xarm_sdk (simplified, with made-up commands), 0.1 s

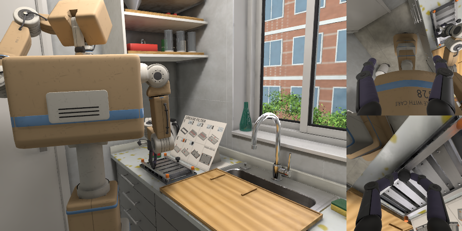R 322 -282 60, -1 0 -100, 92 -40 -1, 22, tips 0 -20 145, 0 19 145. L 284 14 504, 0 0 -100, 0 -100 0, 126, tips 0 75 146, 0 -74 147. Base. Camera -926 -156 552, 97 -19 -17, -20 -98 -4
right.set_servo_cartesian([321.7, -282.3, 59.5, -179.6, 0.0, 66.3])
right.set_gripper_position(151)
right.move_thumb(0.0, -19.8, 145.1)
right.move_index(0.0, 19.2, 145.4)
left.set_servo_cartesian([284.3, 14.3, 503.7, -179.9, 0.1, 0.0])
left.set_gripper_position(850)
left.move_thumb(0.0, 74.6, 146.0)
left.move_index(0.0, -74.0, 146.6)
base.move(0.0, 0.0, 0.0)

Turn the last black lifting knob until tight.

right.set_servo_cartesian([321.4, -281.6, 59.9, -179.6, 0.1, 38.2])
right.set_gripper_position(50)
right.move_thumb(0.0, -1.2, 137.1)
right.move_index(0.0, -7.1, 134.1)
left.set_servo_cartesian([284.3, 14.6, 503.7, -179.8, 0.0, 0.0])
base.move(0.0, 0.1, 0.0)
